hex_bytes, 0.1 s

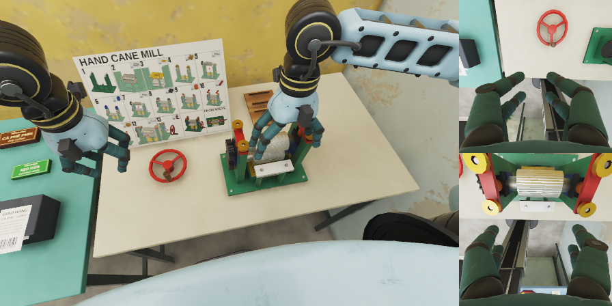R 118 385 249, 4 99 -17, 97 0 23, 112, tips 18 -64 131, 19 64 131, -19 64 131, -19 -64 131. L -236 373 196, 0 100 0, 97 0 23, 32, tips 19 24 131, 19 -24 131, -19 -24 131, -19 24 131. Base. Camera 649, 0 87 50, 100 0 0

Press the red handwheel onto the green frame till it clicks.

80D80580380080080000080080080080080080080080080080080080080C805803800800800B4C80080080080080080080080080080080080085E76A896
